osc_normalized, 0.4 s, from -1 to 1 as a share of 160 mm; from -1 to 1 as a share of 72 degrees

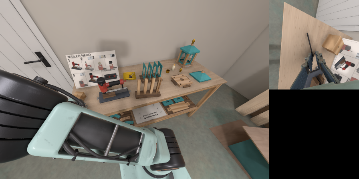R 480 365 34, 59 -3 -80, 72 47 51, 14. Base. Camera -3 111 618, 66 -20 -72, -30 -96 0

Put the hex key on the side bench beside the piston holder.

[-0.060, -0.039, 0.055, 0.000, 0.000, 0.000, 0.80, 0.000, 0.000, 0.000]
